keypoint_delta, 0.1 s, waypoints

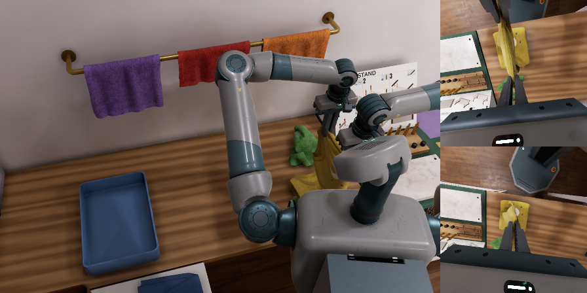R 411 1002 860, -2 99 10, -97 1 -26, 7. L 369 1002 1005, 0 100 4, -97 1 -25, 7. Base. Camera 2099, 0 73 68, 100 0 0

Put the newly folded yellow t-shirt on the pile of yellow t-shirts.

R481515495495500498504499500 L481515495504501500495501498 B500500500
